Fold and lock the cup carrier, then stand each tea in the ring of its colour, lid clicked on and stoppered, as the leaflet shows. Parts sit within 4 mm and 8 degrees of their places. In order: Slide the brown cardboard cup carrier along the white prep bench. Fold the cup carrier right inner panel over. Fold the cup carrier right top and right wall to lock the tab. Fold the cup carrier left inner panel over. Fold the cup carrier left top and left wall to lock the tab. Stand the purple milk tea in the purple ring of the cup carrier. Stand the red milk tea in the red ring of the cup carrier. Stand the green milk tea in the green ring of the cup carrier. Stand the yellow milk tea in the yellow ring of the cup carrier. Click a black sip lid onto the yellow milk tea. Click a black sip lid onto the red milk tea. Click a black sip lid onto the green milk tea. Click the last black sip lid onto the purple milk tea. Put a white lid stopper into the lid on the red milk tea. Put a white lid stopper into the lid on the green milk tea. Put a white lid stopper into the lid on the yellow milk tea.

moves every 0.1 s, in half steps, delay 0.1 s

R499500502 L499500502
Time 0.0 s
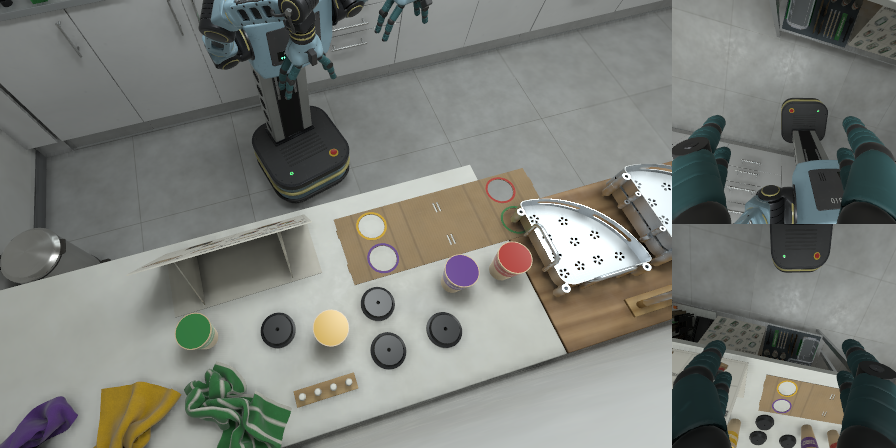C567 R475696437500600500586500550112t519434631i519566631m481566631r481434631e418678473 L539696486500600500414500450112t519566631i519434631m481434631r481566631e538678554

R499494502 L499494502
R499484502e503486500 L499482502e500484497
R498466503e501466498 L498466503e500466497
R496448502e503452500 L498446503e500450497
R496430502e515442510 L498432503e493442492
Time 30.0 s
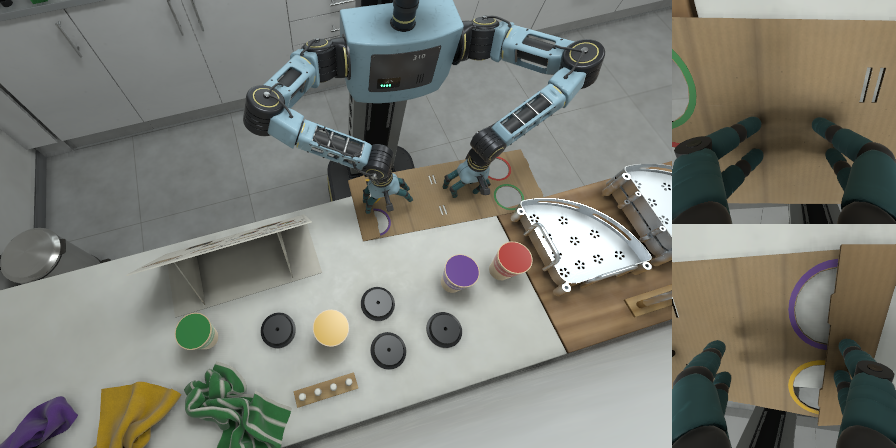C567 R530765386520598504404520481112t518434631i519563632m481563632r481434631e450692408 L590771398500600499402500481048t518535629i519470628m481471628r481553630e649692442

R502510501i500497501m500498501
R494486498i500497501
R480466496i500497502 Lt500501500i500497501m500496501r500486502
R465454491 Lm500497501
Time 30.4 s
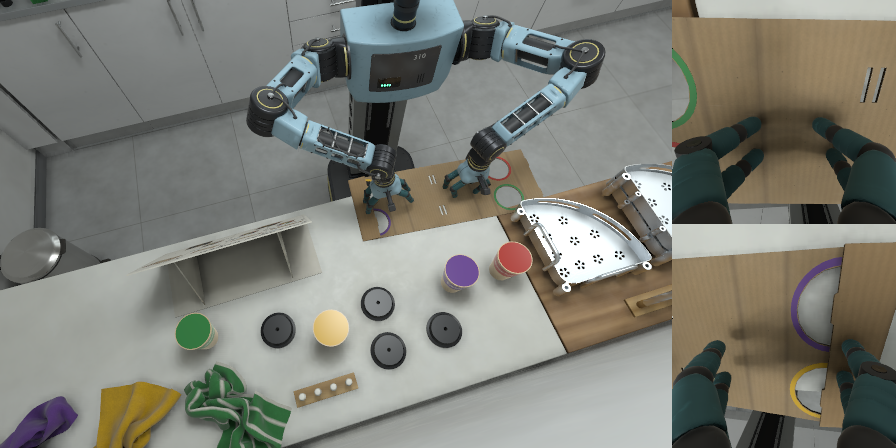C567 R531766386518598503404518481112t518434631i519565631m481565631r481434631e451691407 L590771398500600499402499480049t518535629i519470628m481471628r481554630e649692442

R447460490t500512500i500488500m500490499r500512500e448492534
R431480485500500500500i500491499
R426500483501500504500t500511500i500492499r500511500
R435512486500500506500t500510500i500508499m500508499r500510500
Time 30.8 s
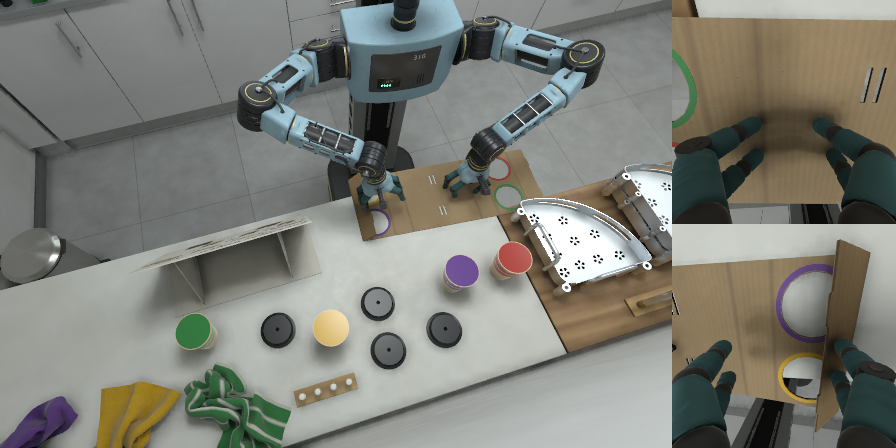C567 R523760385520598504404521481097t518443632i519556632m481557632r481442632e444691412 L590771398500600499402500480049t518535628i519470628m481471628r481554630e649692442

R449520490500500508500t500511498r500511499
R464524493499500510500t500506499i500503500m500503500r500505499
R478530495498500512500t500506501i500478501m500477501r500513501 Li500496501m500496501r500487502
R489532496t500502499i500496500m500496500r500504499
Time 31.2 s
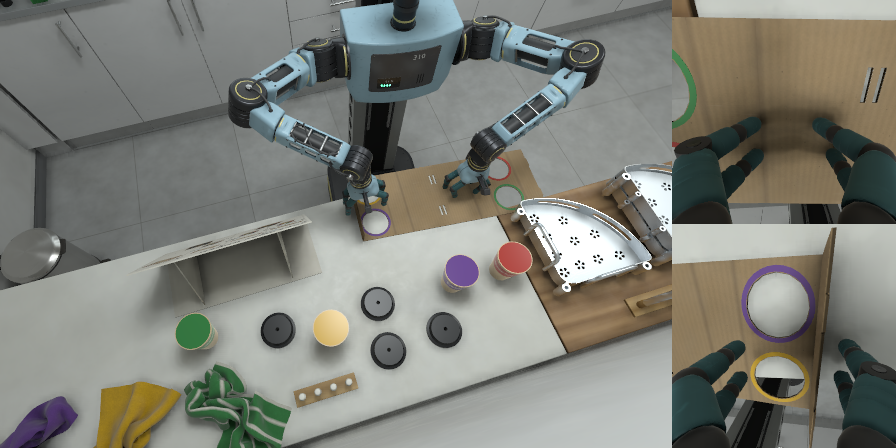C567 R514762383517598503403518481091t518455630i519562632m481563631r481453631e439692415 L590771398500600499402500480049t518535628i519470628m481471628r481554630e649692442

R498532499497500510500i500491499m500491499r500503498
R504530499498500508500i500494498m500494497
R508524500m500492498 Lt500502501m500495501
R508516500499500504500t500507500i500492501m500492501r500511499
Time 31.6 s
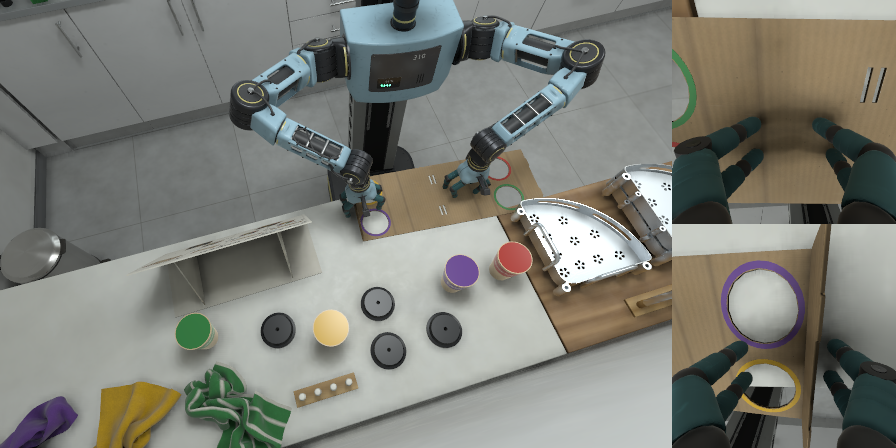C567 R512767383512599502403513481076t519457630i519549632m481549632r481458630e440693414 L590771398500600499402500480049t518535628i519470628m481471628r481553630e649692442

Rt500521497i500472498m500472498r500531494 Lr500488502
Rt500499500i500499498m500499499r500498500
R504502501
Rt500487501i500511497m500511498
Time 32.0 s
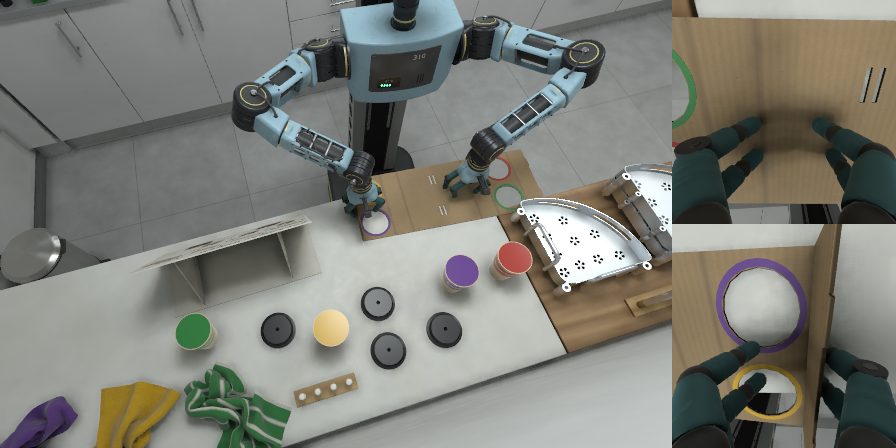C567 R513769383511599502402511481047t519470628i519533632m481533631r481475628e441693413 L590771398500600499402500480049t518535628i519470628m481471628r481553630e649692442

Ri500506498m500506498
Ri500502499m500502499
hold
R504500501
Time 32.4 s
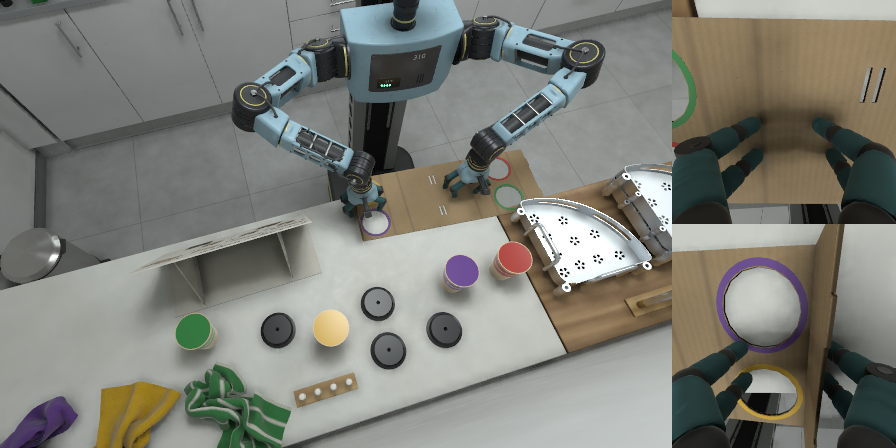C567 R513769383511599502402511481070t519457629i519543629m481543629r481458629e441694413 L590771398500600499402500480049t518535629i519470628m481471628r481553630e649692442

hold
hold
R504500499
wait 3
R510504503
R513508504
R518508503
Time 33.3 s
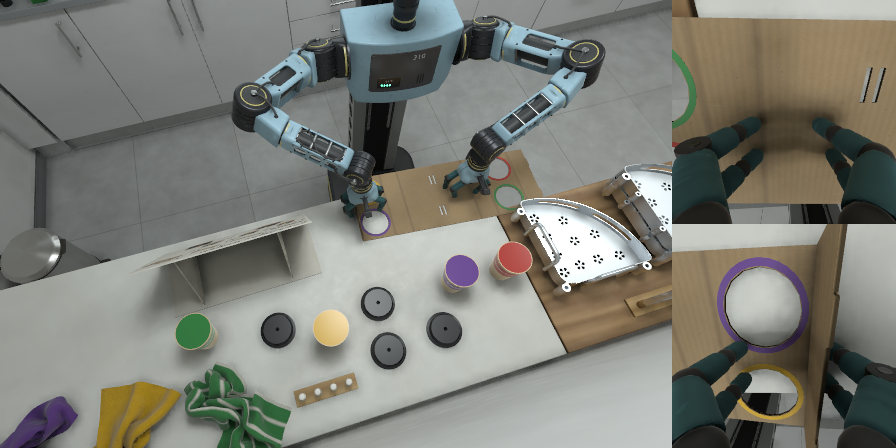C567 R513769383511599502402511481070t519457629i519543629m481543629r481457629e441694413 L590771398500600499402500480049t518535629i519470628m481471628r481553630e649692442

R518504503
R514498502504500487500
R508488500507500471500i500499501m500497501
R500478500509500457500i500498501e441526542
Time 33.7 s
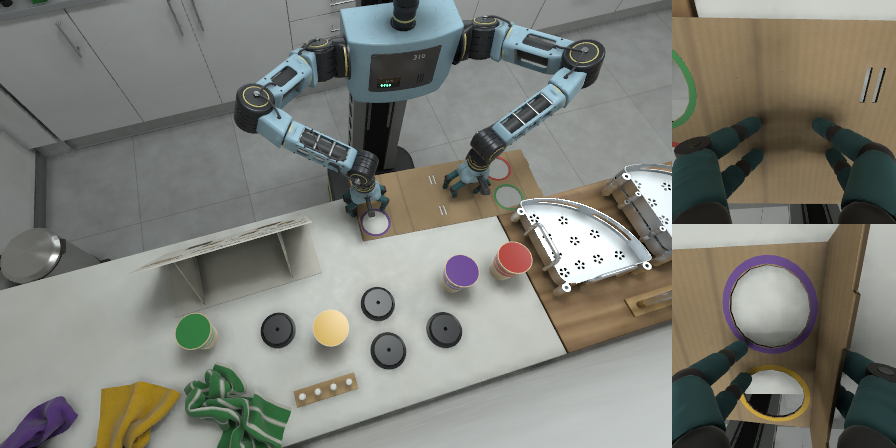C567 R515770383511599502402511481072t519457629i519545629m481545629r481457629e443694412 L590771398500600499402500480049t518535629i519470628m481471628r481553630e649692442

R496472499510500449500i500496501m500496501e431528554
R496464499510500447500m500495501
R497458497510500447500i500495501m500494500
R501450498509500450500i500494501
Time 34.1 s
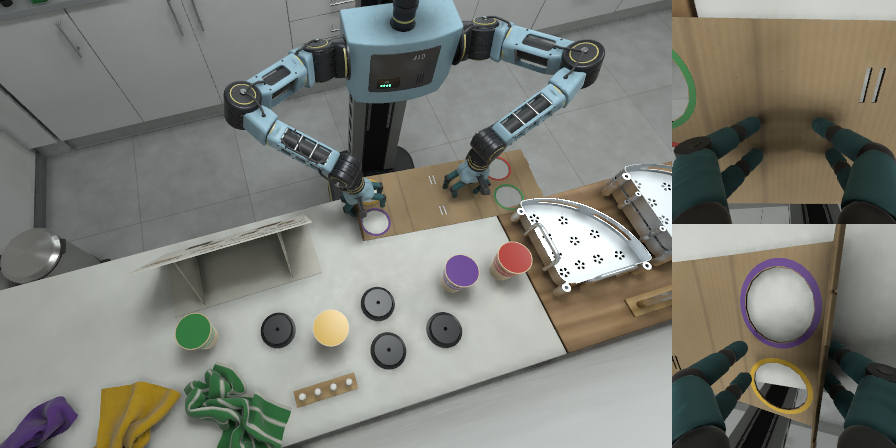C567 R515766383534594507408535482073t519457629i519546629m481546630r481457629e433697419 L590771398500600499402500481049t518535629i519470628m481470628r481553630e649693442

R504444499509500457500m500493500
R515440500506500466500i500493500m500493500
R526436504506500475500m500492500
R540434506505500483500i500492500
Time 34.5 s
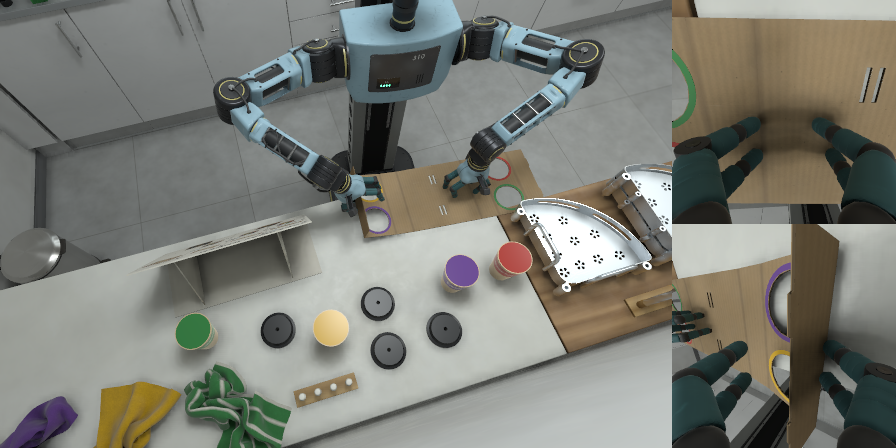C567 R514758383555583511419556484073t519457629i519546630m481546629r481457629e427701425 L590771398500600499402500480049t518534629i519470628m481470628r481553630e649693443

R552434508504500487500i500491500m500491500
R565440512503500490500i500490500 Li500496501m500495501r500489502
R571448514503500490500i500490500m500490500 Lt500504501i500496501r500491502
R557464511 Li500496501m500495501r500492502
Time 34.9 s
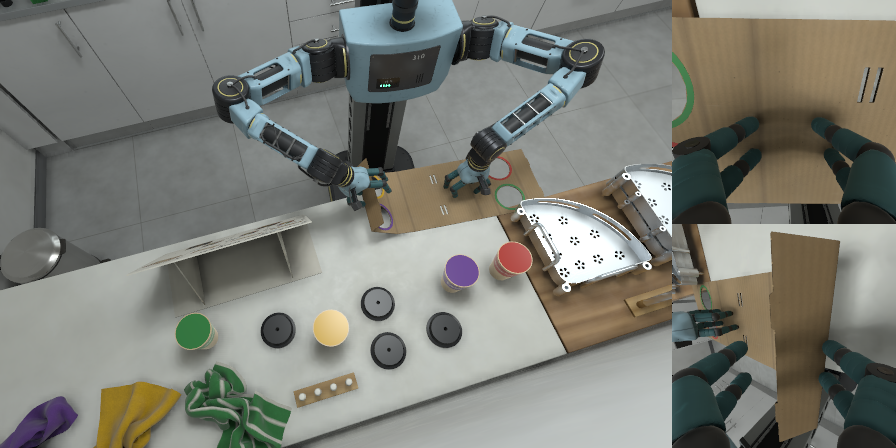C567 R520747384560579512423561485071t519457629i519544629m481544629r481457629e428699425 L591771398500600499402500480050t518534629i519468628m481468628r481551630e649693443

Ri500494500 Lt500505500r500493502
Ri500497500m500497500 Li500495501
Ri500499500m500499500 Lr500492502
Ri500501501m500501501
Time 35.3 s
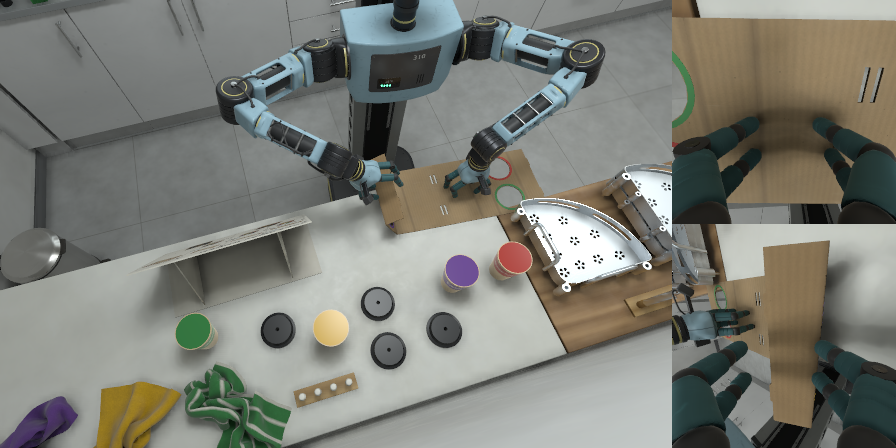C567 R526743385562577512424564485064t519457629i519537629m481537629r481457629e430698422 L591771398500600499402500480052t518537629i519468628m481468628r481552630e649693442

Ri500502501m500502501
R512500502501500498500i500503501m500503501 Lt500501501m500495501r500493502
R534492504502500488500i500503500m500503500 L509522505i500495501m500494501r500494502
R560484508505498476500i500503500m500503500e513500485 L511520504
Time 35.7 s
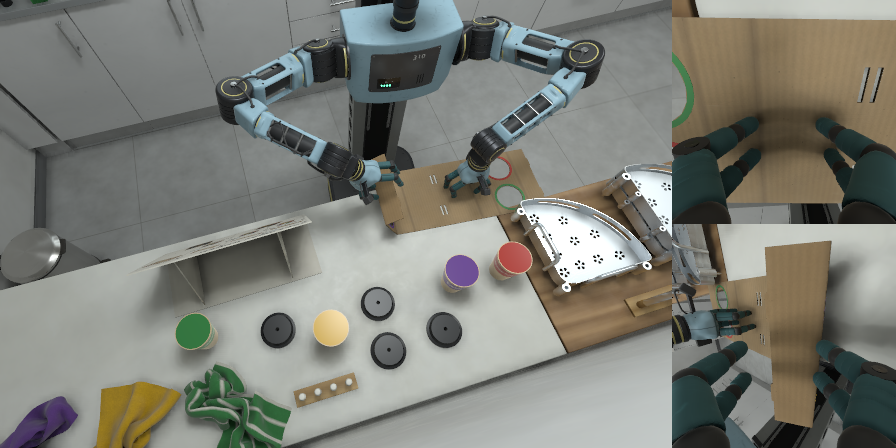C567 R526742385563577512425564485066t519457629i519540630m481539630r481457629e430698422 L591771398500600500402500480054t518538629i519468628m481468628r481551630e649693442

R580484512506498466500m500503500 L513520504m500495501
R588490515508500461500i500502500 Lt500499500i500497501m500497501r500491502
R585506516506500466500m500503500 Lt500497500i500499501m500499501r500488502
R577514515505500476500 Lt500495500i500502500m500502500r500484502
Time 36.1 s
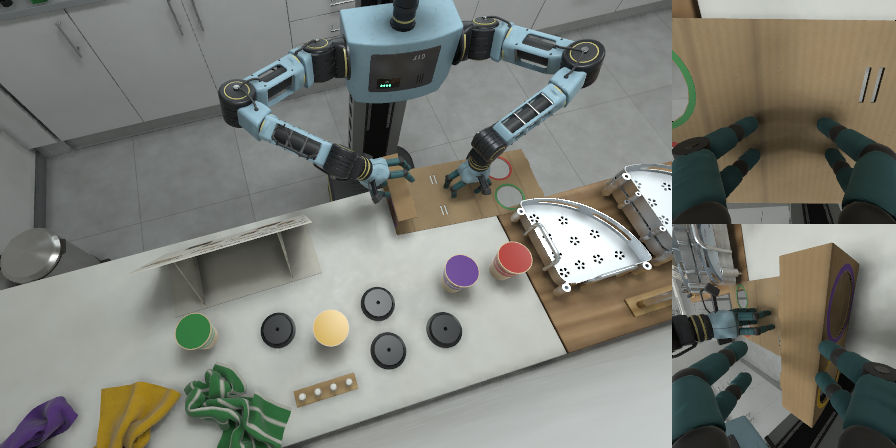C567 R536740387573567515434574487069t519457629i519542629m481542629r481457629e432699420 L591770398500600499402500481056t518540629i519467628m481467628r481553630e649693443

R557516513i500501500 Lt500494500i500504500m500504500r500482502
R531510508 Lt500494500
R488498498500500500500
R445492489498500506500m500499500
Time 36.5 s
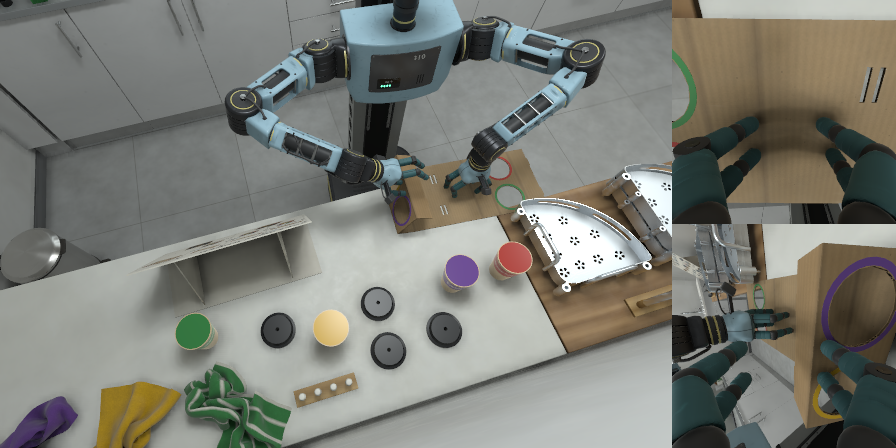C567 R545741389579559516442580488071t519457629i519544629m481544629r481457629e435701416 L591770398500600499402500481054t518538629i519468628m481468628r481553630e649693443

R412500481499500510500
R392514477498500514500 Lr500481502
R386526475495500522500i500499500e457502550
R386530477495500530500
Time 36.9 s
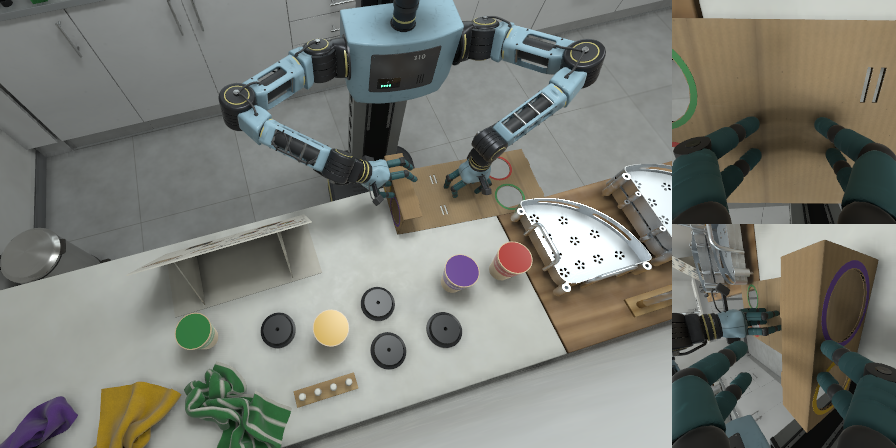C567 R534741387577562515439578488071t519457629i519544629m481543629r481457629e430702422 L591770398500600499402500481053t518537629i519468629m481468628r481553630e650693443

R391526479492500539500
R400522479493500544500
R428514484493500536500
R457508489497500524500
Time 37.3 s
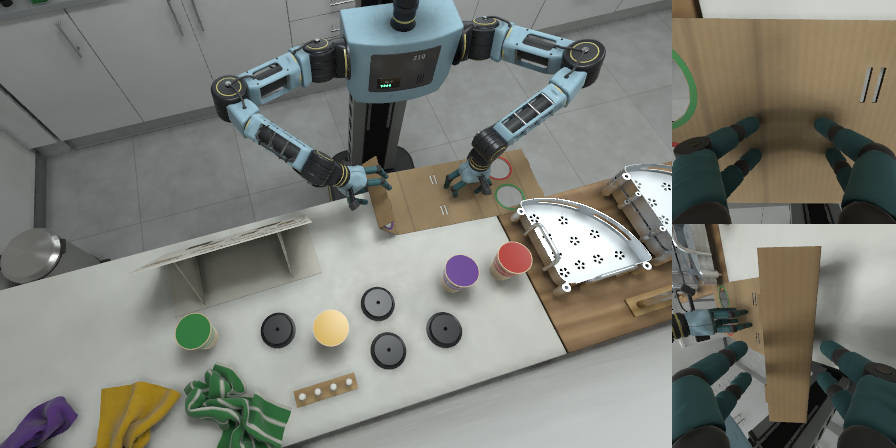C567 R517746383566574513427567485070t519457629i519543629m481543629r481457629e425702428 L591770398500600499402500481052t518537629i519468628m481469628r481553630e650693443

hold
hold
hold
hold
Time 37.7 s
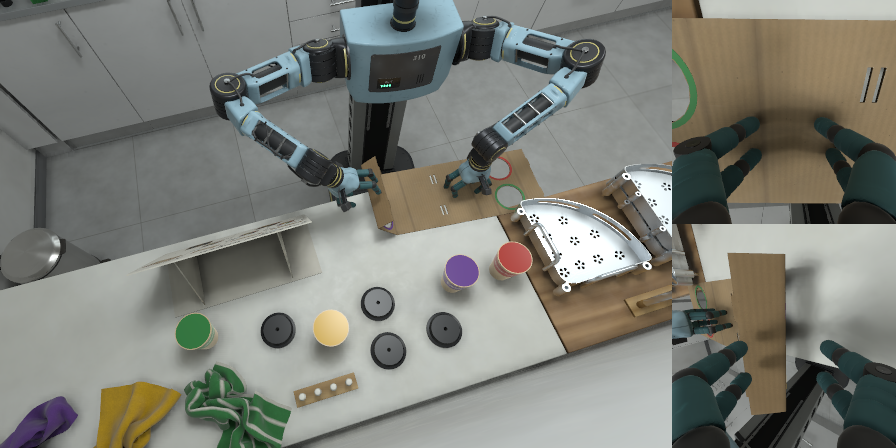C567 R511747382558581512421559484070t519457629i519543629m481543629r481457629e425701429 L591770398500600499402500481052t518537629i519469628m481469628r481553630e650693443

R469528492498500514500
R439554487494500525500
R435576486494500527500
R457582491
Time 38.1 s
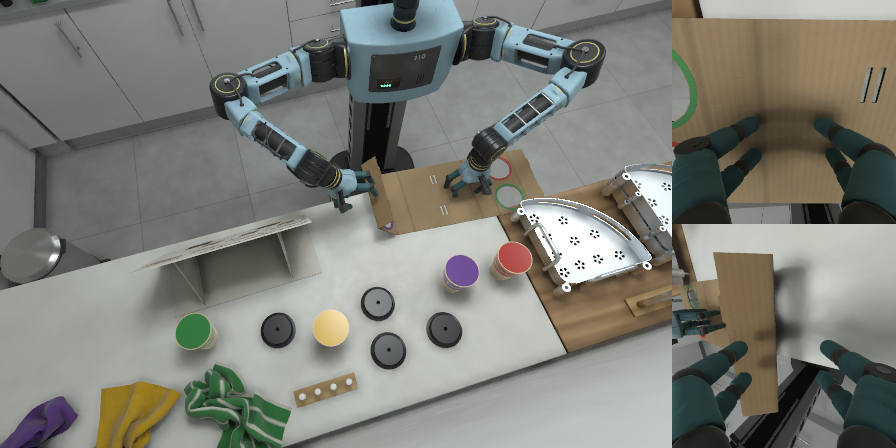C567 R507750381554584511418555484070t519457629i519543629m481543629r481457629e424701429 L591770398500600499402500481052t518537629i519469628m481469628r481553630e649693443

R498574499501500503500
R529560507504500489500
R549538511505500476500
R555518513504500472500e504510493
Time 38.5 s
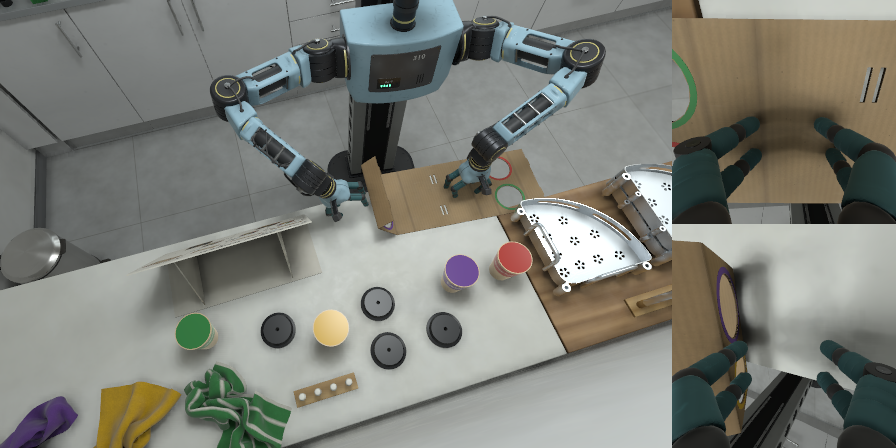C567 R503761380550586510415551483070t519457629i519543629m481543629r481457629e424704429 L591770398500600499402500481052t518537629i519469628m481469628r481553630e650693443

R555504511505500470500e504508493
R559496512506500468500e504508493
R571492514507500463500e508514488
R587490516509500457500e512520481
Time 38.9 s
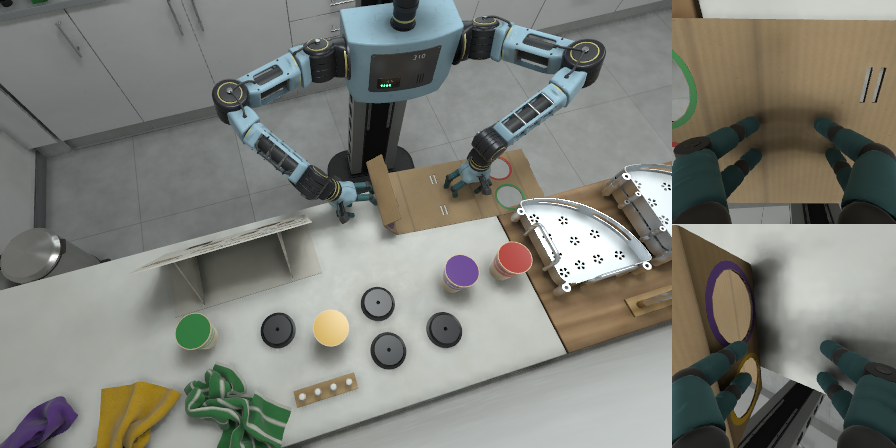C567 R512763382562578513424563485070t519457629i519543629m481543629r481457629e425706428 L591770398500600499402500481052t518537629i519469628m481469628r481553630e650692443

R591494518510502455500e515524479
R587500516509502457500
R577504515507502464500
R567504514504500474500
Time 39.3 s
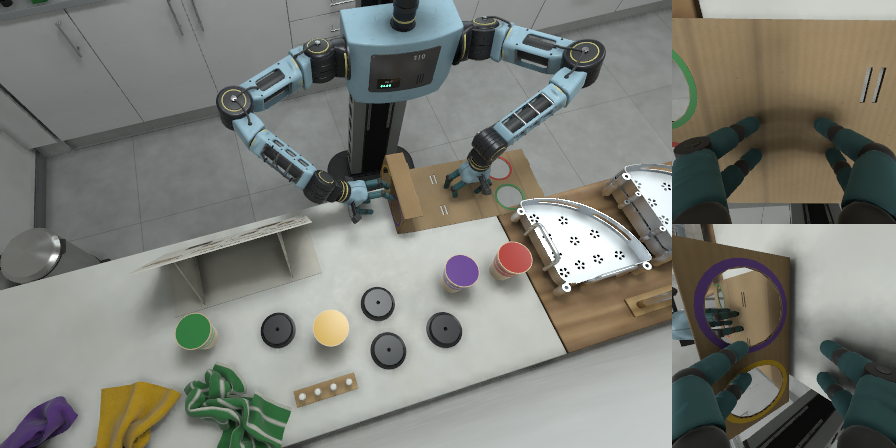C567 R525762385577561516440579488069t518458629i519543629m481543629r481457629e427709424 L591770398500600499402500481052t518537629i519469628m481469628r481553630e650693443

R555504513
R543502509t500498500
R532500506
R524496505
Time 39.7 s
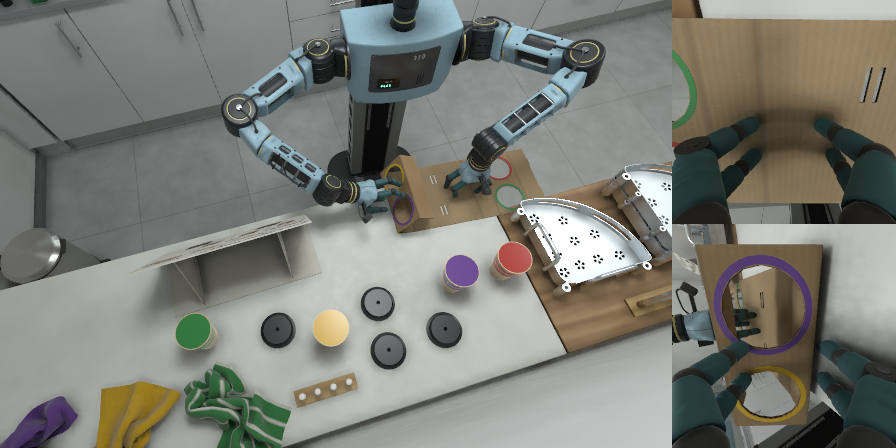C567 R533762387584552517449585490068t519458629i519542629m481543629r481457629e430712421 L591770398500600499402500481052t518537629i519469628m481469628r481553630e650693443

R520492504499500502500i500501500m500501500
R522486505498500506500
R532482506498500514500
R541480509495500522500i500498500m500498500
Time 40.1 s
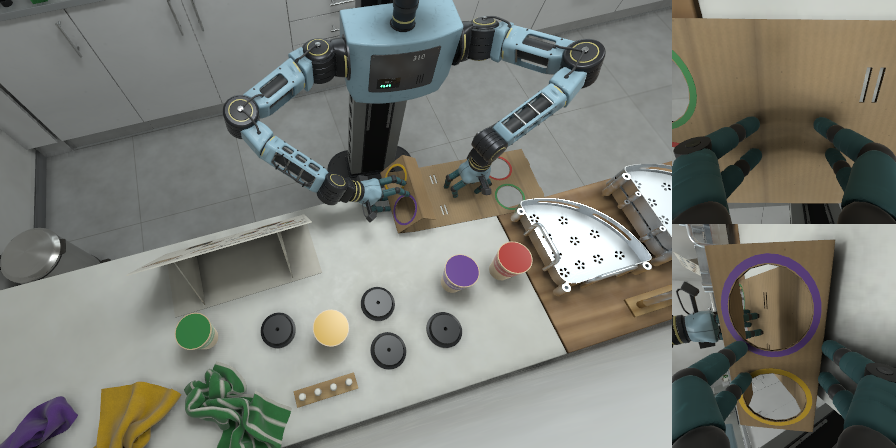C567 R536762387583552517449585489072t519457629i519545629m481545629r481457629e431711420 L591770398500600499402500481051t518536629i519469629m481469628r481553630e650693443

R547482510494500532500i500496500m500496500 Lr500483502
R547486510492500539500e553432458 Lt500499500i500502500m500501500r500484502
R541488509490500547500i500495500m500495500e566414457 L507520504i500501500
R540490506488500551500 Lr500484502
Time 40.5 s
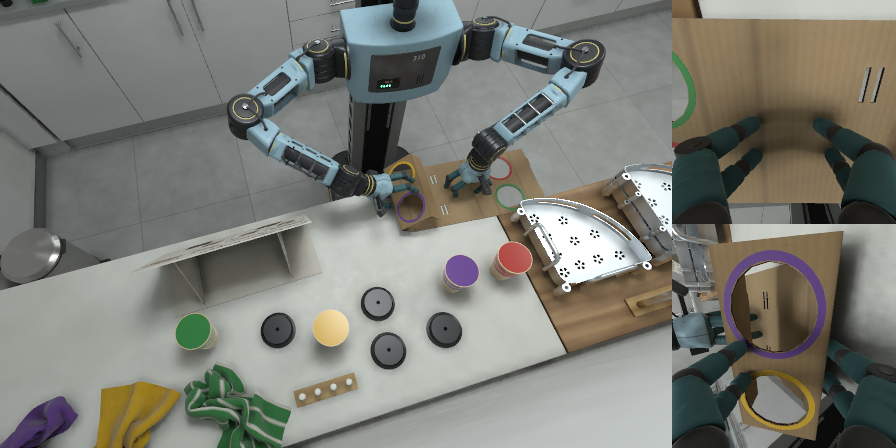C567 R541759388576564516438577487073t519456629i519545629m481545629r481457629e436705415 L591770398500600499402500481050t518536629i519469628m481470628r481552630e650693443

R536494505488500551500i500495501
R534496504489500549500i500495501m500495501 Lm500500501r500485502
R532500504489502549500
R530502503489502549500t500501499
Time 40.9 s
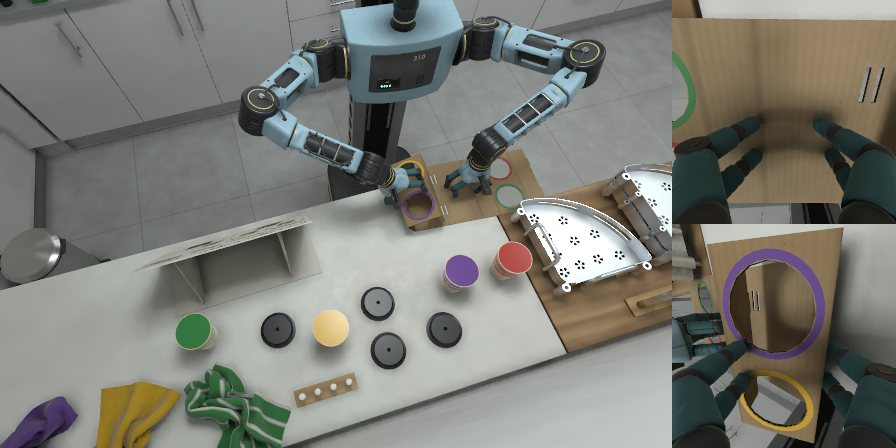C567 R546759389557581513420558484072t519456629i519544629m481544629r481457629e447692409 L591770398500600500402500481050t518536629i519469628m481470628r481552630e650693443

R528504504488502545500t500502499i500495500m500495500
R526502504491500537500m500496500
R520502502492500525500t500502500
Rr500501500
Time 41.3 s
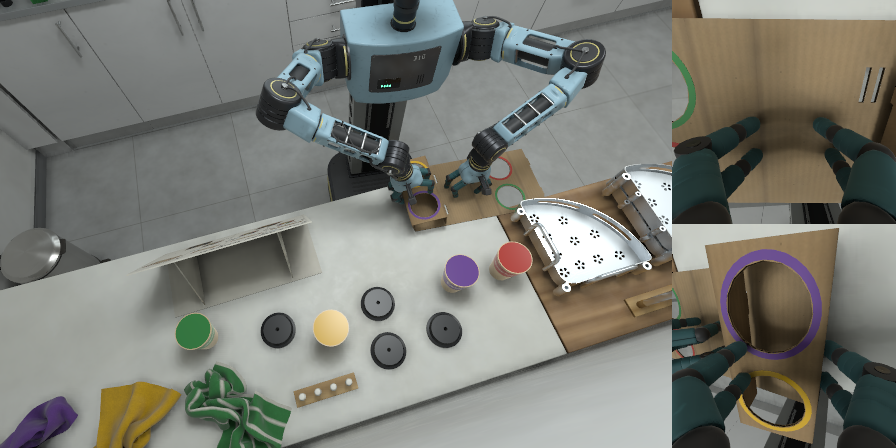C567 R550759390536593508409537482069t519457628i519542629m481542629r481456629e461683406 L591770398500600500402500481050t518536629i519469628m481470628r481552630e649693443

Rt500501501i500497500
hold
hold
R508500500499500504500m500498500
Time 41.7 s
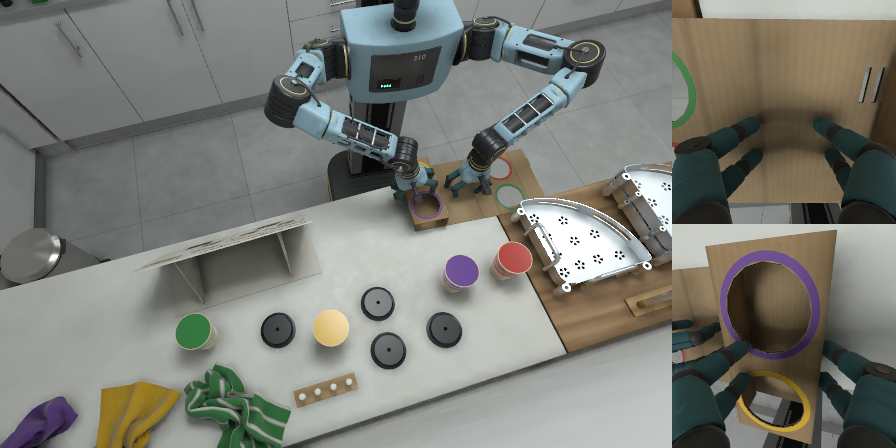C567 R551759390531595506407532481069t519457629i519542629m481542630r481456629e465681406 L591770398500600500402500481050t518536629i519469628m481470628r481552630e649693443

R512498502
R514498502500500506500i500498500
Rt501500500
R508500500500500506500
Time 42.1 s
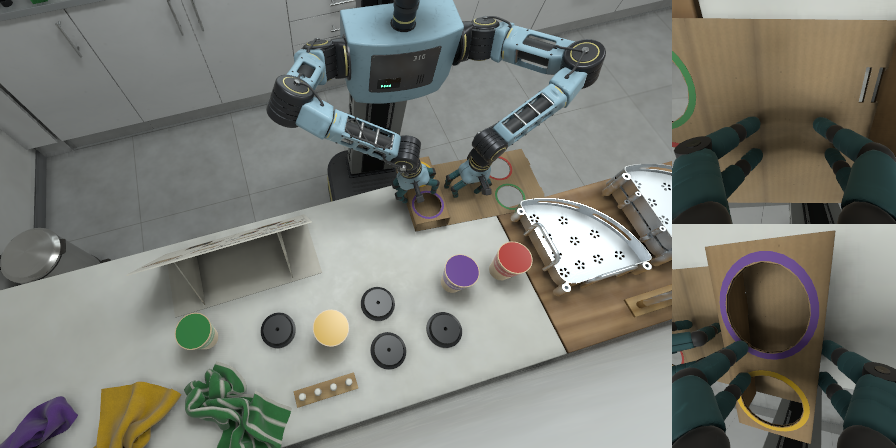C567 R552759390529596506406530481069t519457629i519542629m481542630r481456629e467680406 L591770398500600500402500481050t518536629i519469628m481470628r481552630e649693443

R506502500498500506500m500498500
R506502500498500508500i500498500m500499500
R506502500498500508500t499500500
R508502500498500508500
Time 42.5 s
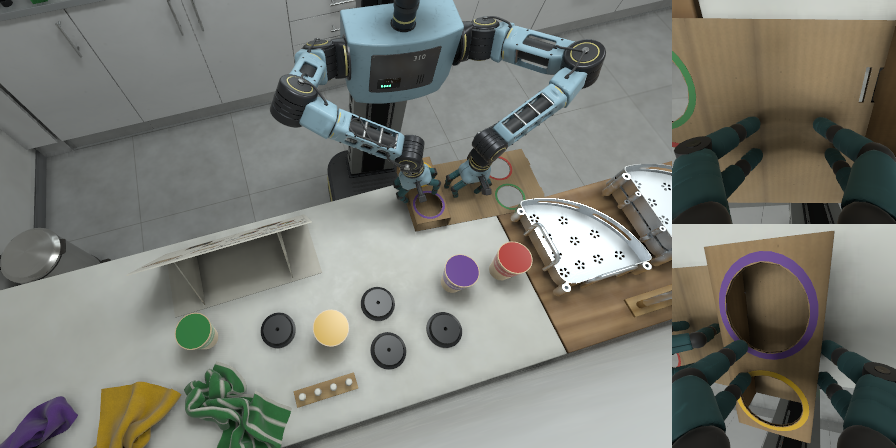C567 R552759391526596506406527481069t519457629i519542629m481542630r481457629e469680406 L591770398500600500402500481050t518536629i519469628m481470628r481552630e649693443

R510502501i500499500m500499499
hold
R508502502499500504500
Rm500498500
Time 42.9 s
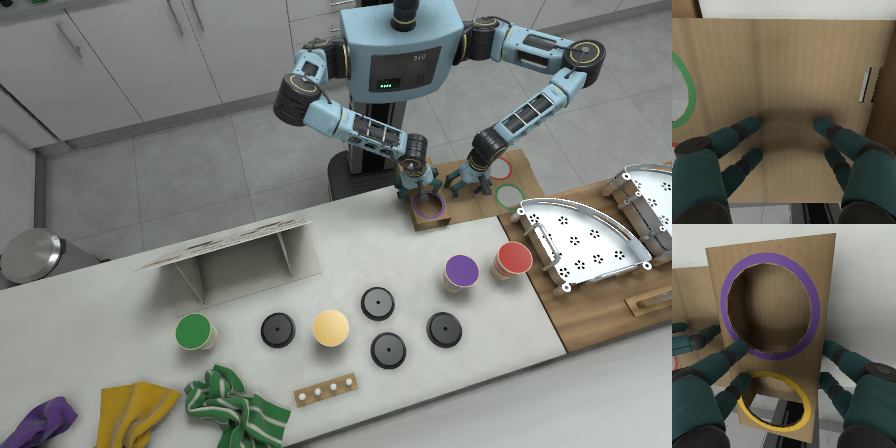C567 R553759390524597505405524481070t518458629i519544629m481544629r481457629e471679406 L591770398500600500402500481050t518536629i519469628m481470628r481552630e649693443

R506502502t500499500
hold
hold
R506506502t500499501i500497500
R505510504m500497501
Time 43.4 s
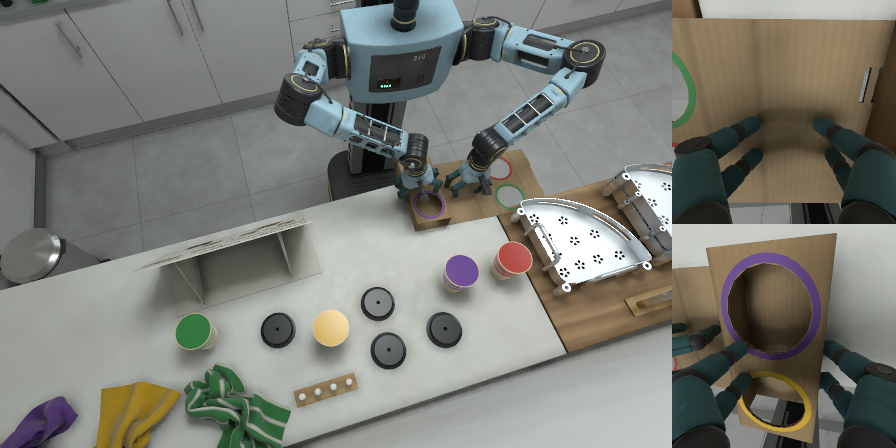C567 R553759391523597504405524481071t518457629i519544629m481544629r481457629e472679406 L591770398500600500402500481050t518536629i519469628m481470628r481552630e649693443

R505514504
R505518504i500496499
R505520504501500503500m500496500
R505522504r500499501
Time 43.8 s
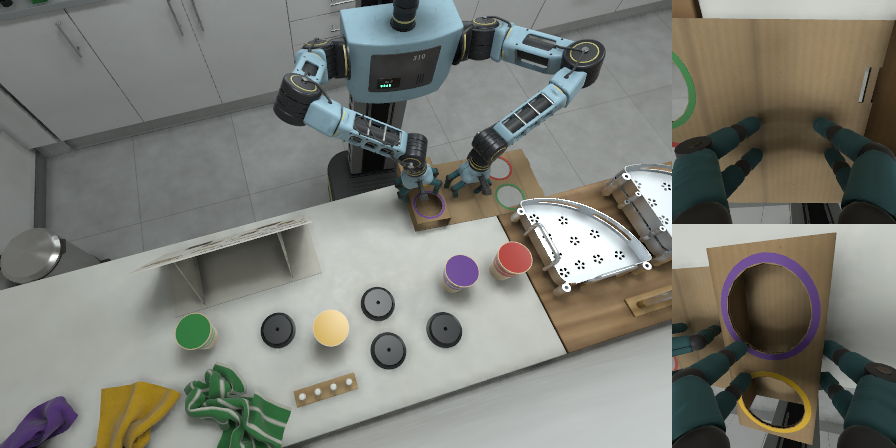C567 R553760391524597504405525481071t518457630i519544629m481544629r481457629e471679405 L591770398500600500402500481050t518536629i519470628m481470629r481552630e649693443

hold
R505518504r500500501 Li500499500
R507510504t500501500i500497501e516494501 L505518504r500486502
R507500504 L505516504t501500500m500499500
